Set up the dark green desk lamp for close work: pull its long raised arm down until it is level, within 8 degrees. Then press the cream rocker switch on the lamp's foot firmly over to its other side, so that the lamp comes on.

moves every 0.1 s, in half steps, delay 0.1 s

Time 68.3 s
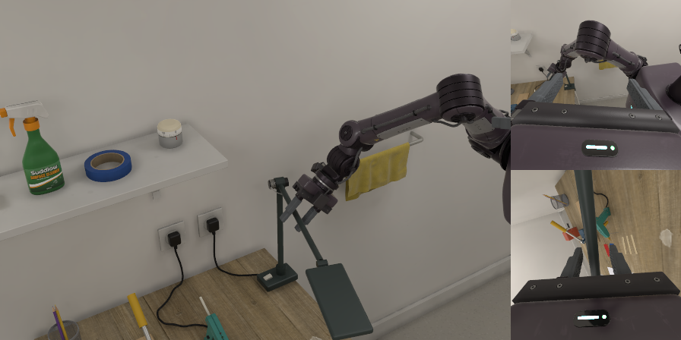C532 R515750576435572473571569513044e610655563 L627649524466538586594510533110e690684437

R502498503
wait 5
R502498503
hold
R502500503
hold
hold
R501498502
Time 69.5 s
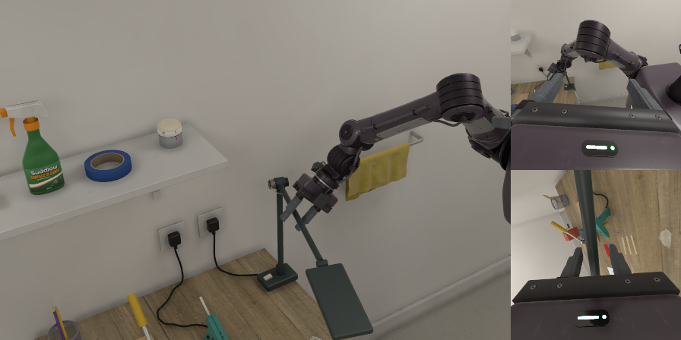C532 R515750577435571473571569513044e610655563 L627649524466538586594510533110e690684437

Re496492515
Re494480531
R504494502e498478533
R517480503e516478516
R533464506e534476504
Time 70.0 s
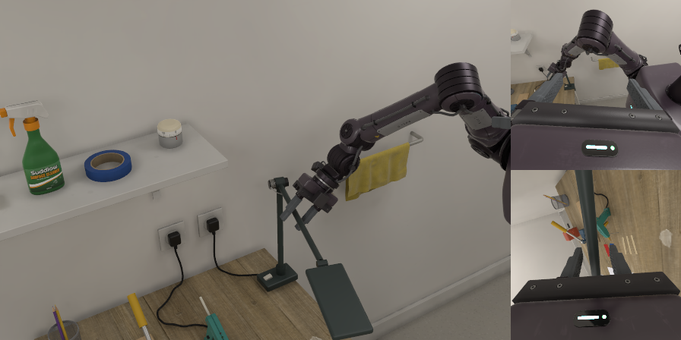C532 R515750577435572473571569513044e610651568 L626649524466538586594510533110e690684437

R547454523497498502500e533468516
R552460544488498503500e516466538
R543496563482502505500
R528536573482510505460
R506570569493518505460
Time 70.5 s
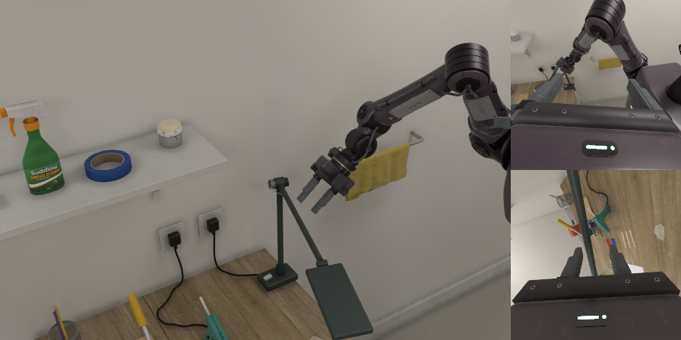C532 R527744587433567468569572505044e615643576 L627649524466538586594510533110e690684437

R489586558507520503460
R479592548516518502500
R475592541518514502500e442582455
R470592535522510500463e452604429
R466594533522506497500e462612429
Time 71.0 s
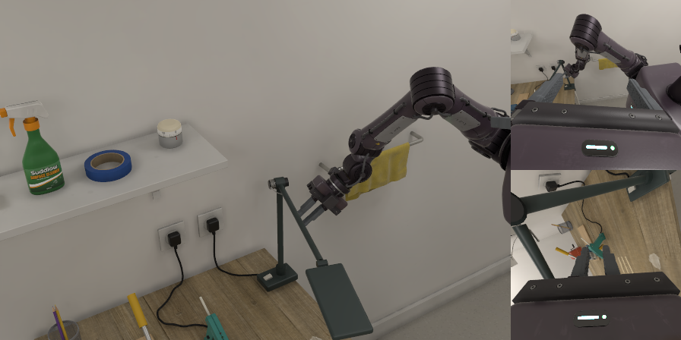C532 R522768602428567484568573502015e598657576 L626649524466538586594510533110e690684437

R464594529525504495500e470608448
R463596528528502491500e478606457
R463594523529504490500e485604464
R466594521532506490500e490596475
R474586518534508494500e498588479
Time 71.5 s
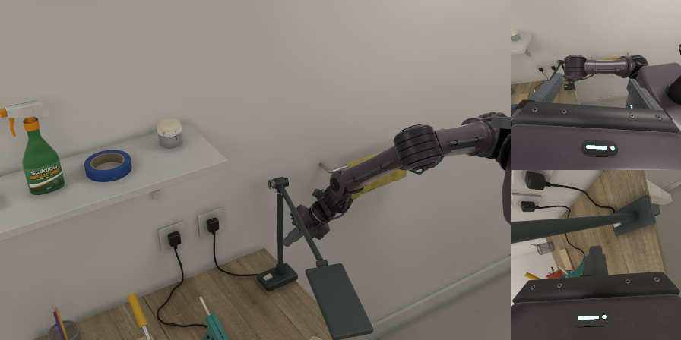C532 R512795609433574505574566517000e590686562 L626649524466538586594510533110e690684437

R478576517537512497500e510596472
R480572514533514499500e513598479
R479568512528512502500
R474560515517508503500e504584509
R471548517507504503500e499570520
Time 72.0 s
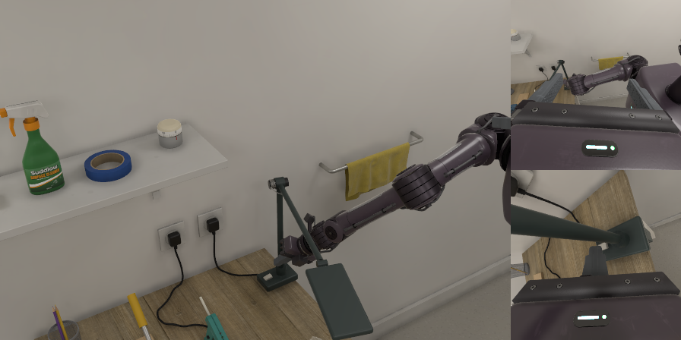C532 R505816614437570532577557527000e591710558 L627649524466538586594510533110e690684437

R474536515e495554525
R477522513e497542521
R487510506e499526513
hold
hold
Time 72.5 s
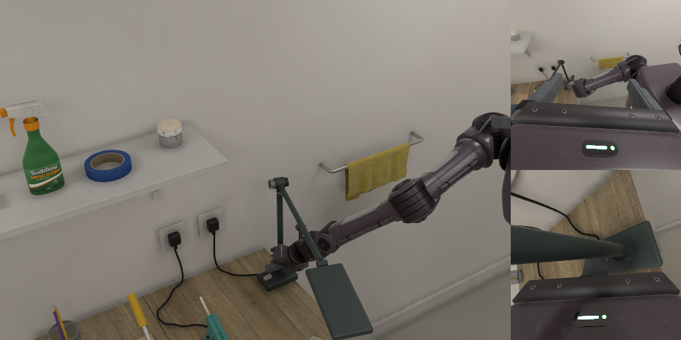C532 R499824617436569534577557527000e590724563 L626649524466538586594510533110e690684437

hold
hold
hold
R503502501497504499500
R506506501493512497500
R506508501493512497500
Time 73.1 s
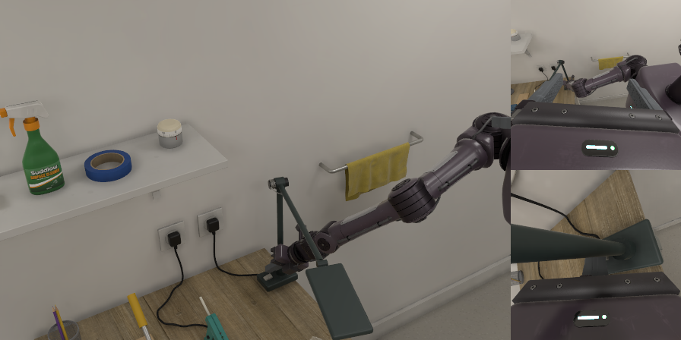C532 R499824617437570534578558525000e590723563 L626649524466538586594510533110e690684437

R504510499496506498500
R504512502
R502510503
R501512502
R501516502
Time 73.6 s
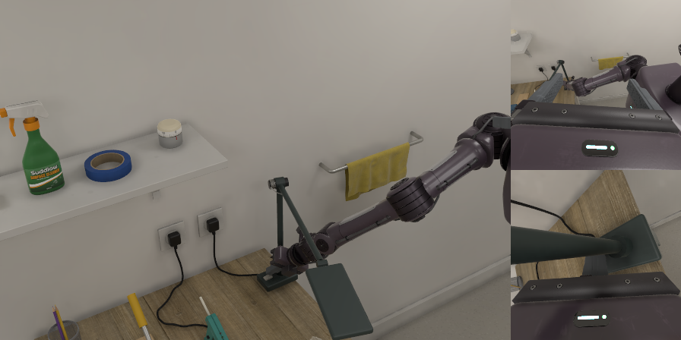C532 R500826617440571535579557520000e589724565 L627649524466538586594510533110e690684437

R501520502
R501524502
R501528502
R501534502
R498504504499500498500
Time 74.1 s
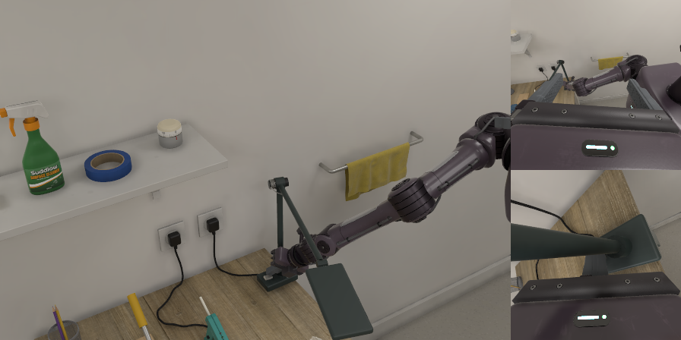C532 R500827617439571536579558520000e589725566 L628649523466538586594510533110e689684437

R501500504
hold
R501502502
hold
hold
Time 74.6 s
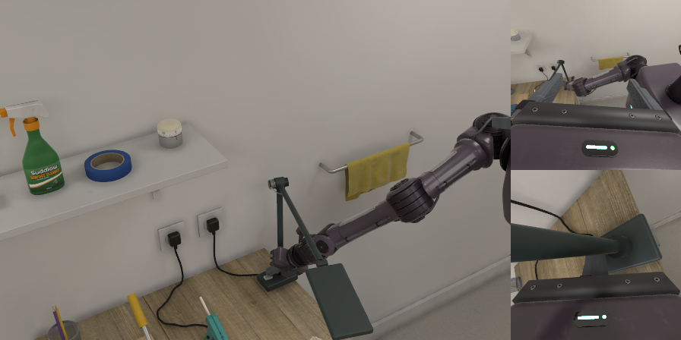C532 R500827617440571536580557520000e589724565 L627649524466538586594510533110e689684437

R506482501497500499500
R507462500
R504468499e497472492
R504488499e486476512
R503494501500500500540e486482515
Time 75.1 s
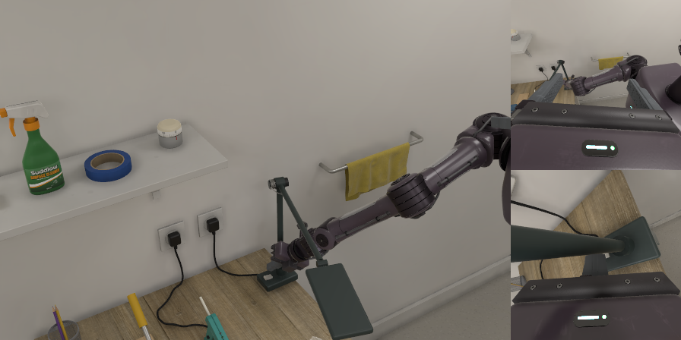C532 R501822617440572535580557519000e589719563 L626649524466538586594510533110e690684437

R513472494500500500540e508480483
R530444487500500500540
R542426476501500502540
R551426472500500500540
R551432472500500500540e535438459 Le500500500
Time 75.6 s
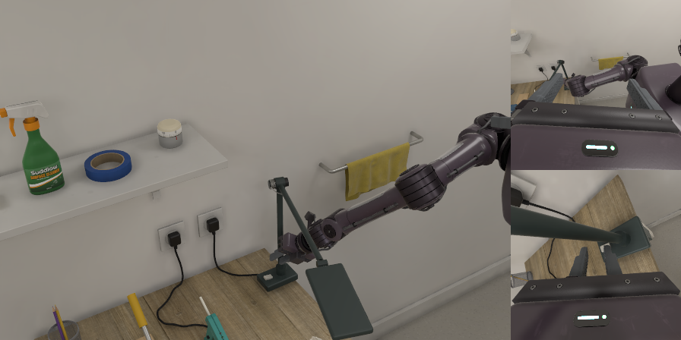C532 R507810613440572535580557520033e592709556 L626649524466538586594510533110e690684437

R549440476500500500530e537444465
R539456483e527450479
R528468488e511452498
R517484493
hold
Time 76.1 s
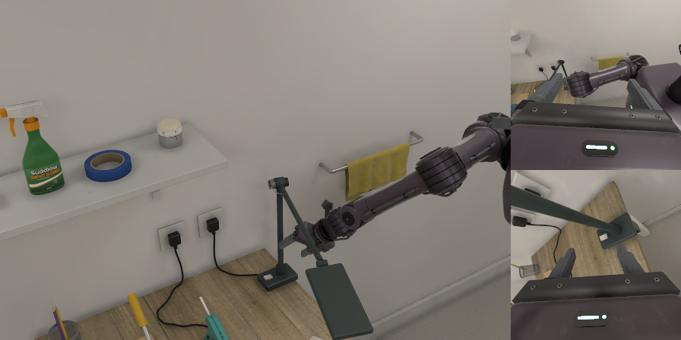C532 R518796607440572535579557520070e601693549 L627649524466538586594510533110e690684437

R501500502
hold
hold
hold
hold
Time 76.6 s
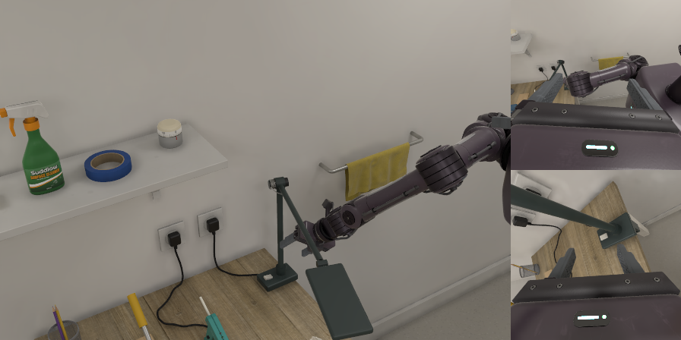C532 R518796607440572535580557520070e601692549 L627649524466538586594510533110e690684437

hold
hold
hold
hold
hold
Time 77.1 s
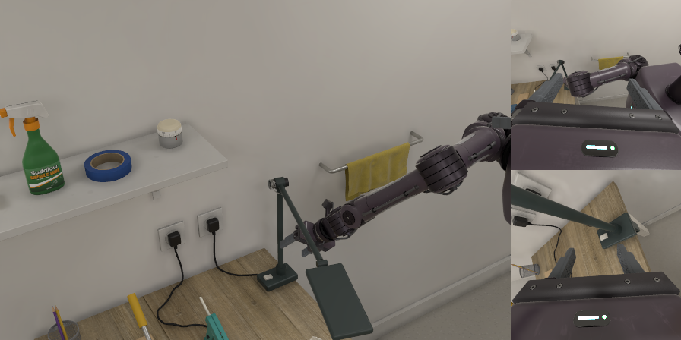C532 R518796607440572535580557520070e601692549 L627649524466538586594510533110e690684437

done
